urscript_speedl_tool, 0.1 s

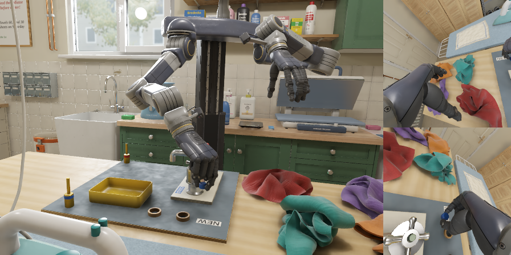R 35 268 643, 0 100 1, 77 0 -64, 5, tips 16 33 124, 15 63 125, 7 45 63, -10 43 56, -22 42 50. L 266 42 782, 0 100 0, -28 0 96, 96, tips 15 12 123, 21 -106 124, 4 -106 125, -13 -107 122, -28 -104 102. Base. Camera 352, 0 18 98, 100 -3 0

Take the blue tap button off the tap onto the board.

speedl(in_tool([-0.014, 0.012, 0.161, 0.02, -0.01, -0.40]), a=5) # right
rq_move(255) # right
set_thumb([0.000, 0.000, 0.000]) # right
set_index([0.000, 0.000, 0.000]) # right
set_middle([0.000, 0.000, 0.000]) # right
set_ring([0.000, 0.000, 0.000]) # right
set_little([0.000, 0.000, 0.000]) # right
speedl(in_tool([0.000, 0.000, 0.000, 0.00, 0.00, 0.00]), a=5) # left
rq_move(0) # left
set_thumb([0.000, 0.000, 0.000]) # left
set_index([0.000, 0.000, 0.000]) # left
set_middle([0.000, 0.000, 0.000]) # left
set_ring([0.000, 0.000, 0.000]) # left
set_little([0.000, 0.000, 0.000]) # left
set_base([0.000, 0.000, 0.00])
